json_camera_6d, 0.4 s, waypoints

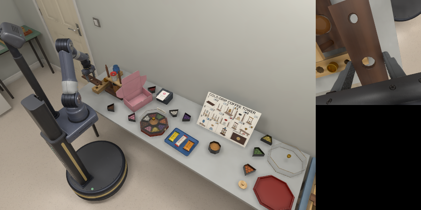R -596 -237 1933, 4 68 73, -60 60 -53, 58. Base. Camera 1476, -4 -68 -73
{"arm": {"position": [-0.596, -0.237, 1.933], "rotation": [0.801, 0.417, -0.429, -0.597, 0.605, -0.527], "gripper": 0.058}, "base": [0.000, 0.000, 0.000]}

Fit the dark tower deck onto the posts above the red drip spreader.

{"arm": {"position": [-0.499, -0.350, 1.880], "rotation": [0.801, 0.416, -0.431, -0.598, 0.605, -0.526], "gripper": 0.049}, "base": [0.000, 0.000, 0.000]}
